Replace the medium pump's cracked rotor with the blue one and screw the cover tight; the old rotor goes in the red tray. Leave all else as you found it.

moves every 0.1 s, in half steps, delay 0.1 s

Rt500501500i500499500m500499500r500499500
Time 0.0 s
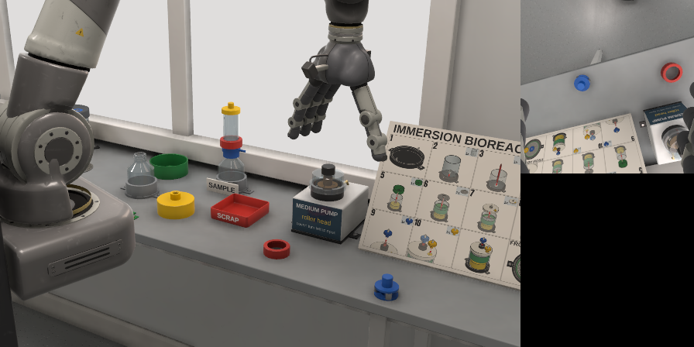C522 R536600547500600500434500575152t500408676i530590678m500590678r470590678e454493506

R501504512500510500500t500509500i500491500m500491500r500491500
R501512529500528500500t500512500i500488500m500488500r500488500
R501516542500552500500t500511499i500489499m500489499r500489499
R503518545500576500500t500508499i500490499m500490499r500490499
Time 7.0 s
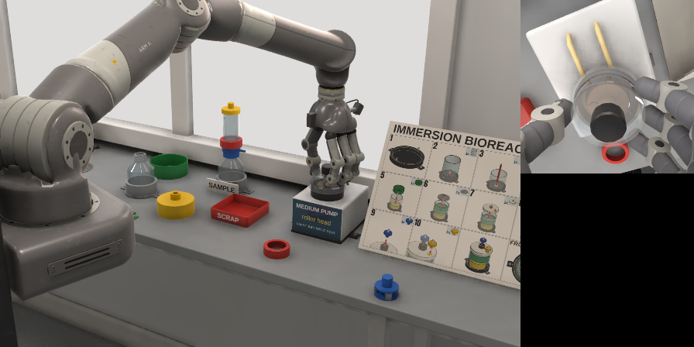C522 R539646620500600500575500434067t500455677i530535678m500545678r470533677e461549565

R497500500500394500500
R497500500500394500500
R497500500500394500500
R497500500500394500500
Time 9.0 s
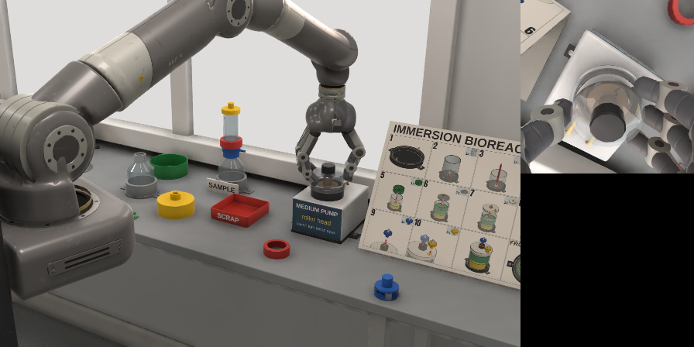C522 R539645620501600500400501493067t500455678i530534678m500545678r470533677e480542549

R500500500501472502500
R500500500500476500500
R500500500500476500500
R500500500500476500500
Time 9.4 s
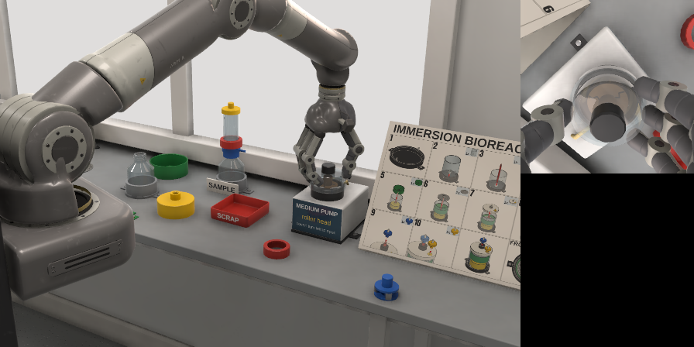C522 R539645620500600500405500470067t500455678i530534678m500545678r470533677e482542547

R500502500500476503500e514508489
R497504500500476503500e534514475
R498502501500480500500e539514466
R500500500500488500500
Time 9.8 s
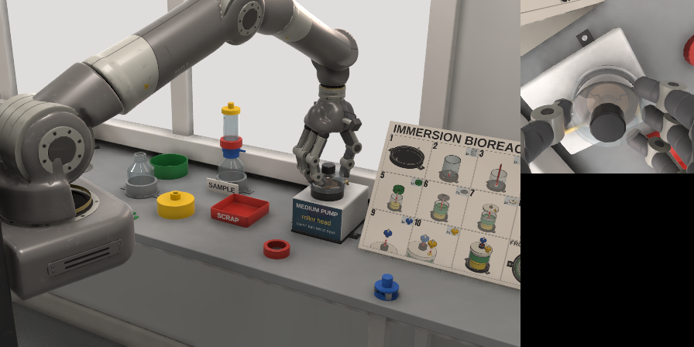C522 R539645620501600500413500451067t500455678i530534678m500545678r470533677e487544543

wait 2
Rt500512499i500494499m500492499r500494499
Rt500502500i500499500m500499500r500499500
Rt500499500i500501500m500501500r500501500
Rt500498500i500503500m500502500r500502500
Rt500497500i500504500m500503500r500503500
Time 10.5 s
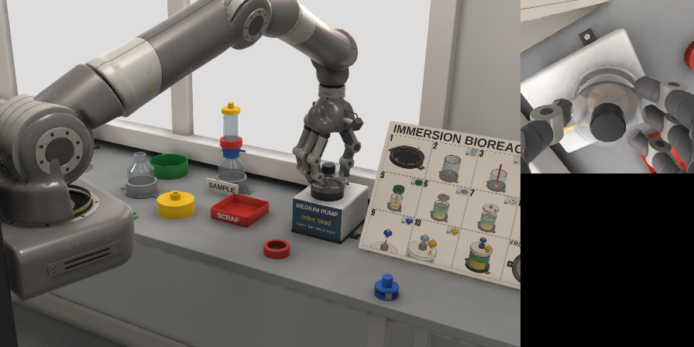C522 R539645620500600500413500450071t500453678i530536678m500547678r470535677e488544542

R500500500500504500500t500494499i500509500m500506500r500509500
R500500500500528500500t500489499i500519500m500511500r500520500
R500500500500556500500t500493499i500515500m500507500r500516501
R499500498500580500500t500497499i500509500m500502500r500510500
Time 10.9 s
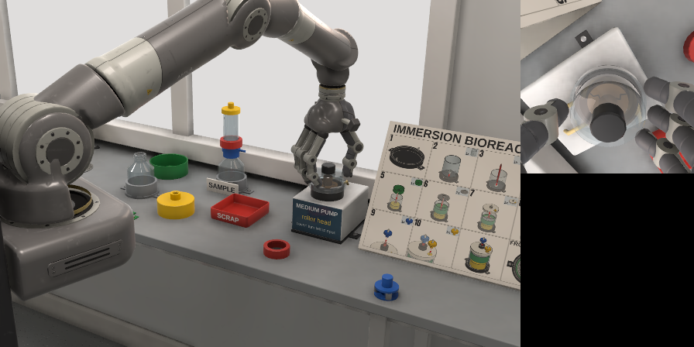C522 R539645620500600500405500470087t500445677i530551678m500556678r470550678e487544543

R499500498500594500500i500502500m500497500
R500500497500600500500
R502498499500602500500
R500498500500602500500
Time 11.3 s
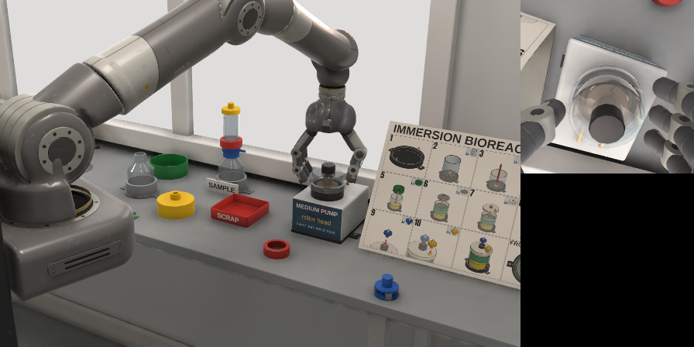C522 R539646620500600500410500543085t500445676i530553678m500553678r470553678e484543545

R499500498500602500500
R499500498500600500500
R500500497500600500500
R499500498500602500500
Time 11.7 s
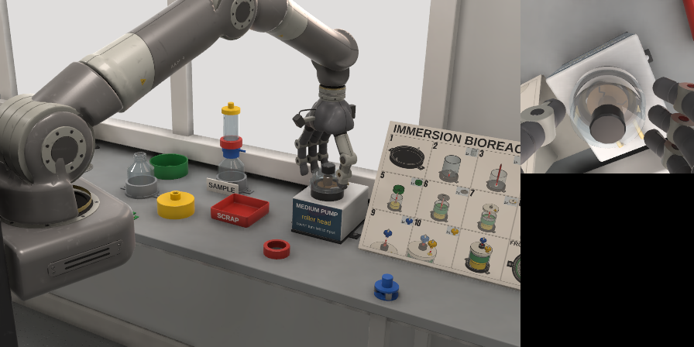C522 R539645620500600500466500594085t500445676i530553678m500553678r470553678e481542548

R499500498500602500500
R498498501500600500500
R498500501500600500500
R498500501500602500500
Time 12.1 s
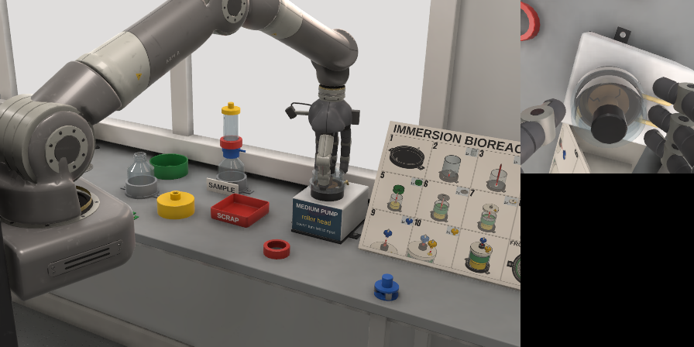C522 R539645620500600500543500590085t500445676i530553678m500553678r470553678e477541551

R500500500500604500500
R500500500500606500500
R498500501500608500500
R498500501500606500500
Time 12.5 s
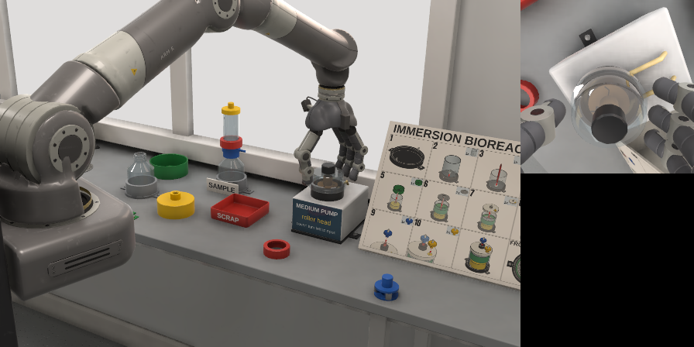C522 R539646620500600500595500530085t500445676i530553678m500553678r470553678e473542554

R498500501500606500500
R500500500500606500500
R501500502500606500500
R501500502500606500500
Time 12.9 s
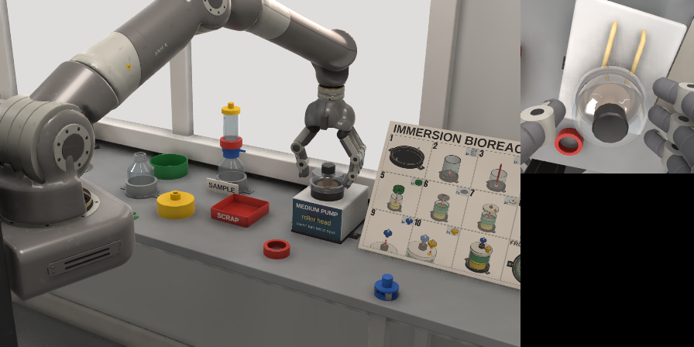C522 R538646620500600500587500451085t500445676i530553678m500553678r470553678e469543558

R501500502500606500500
R500500500499606498500
R500500500499606498500
R500500500500606500500
